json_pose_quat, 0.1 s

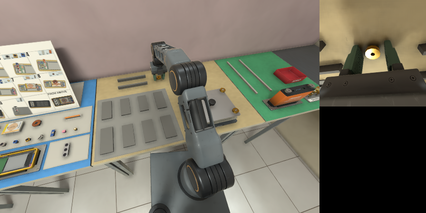R 632 124 10, 1 0 -100, 17 -99 0, 45. Base. Head -4 54. Camera 13 161 548, 58 -4 -81, -7 -100 0
{"arm": {"position": [0.632, 0.124, 0.010], "rotation": [0.001, -0.997, -0.083, -0.003], "gripper": 0.045}, "base": [0.000, 0.000, 0.000], "head": [-0.072, 0.950]}

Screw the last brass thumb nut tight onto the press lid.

{"arm": {"gripper": 0.020}}
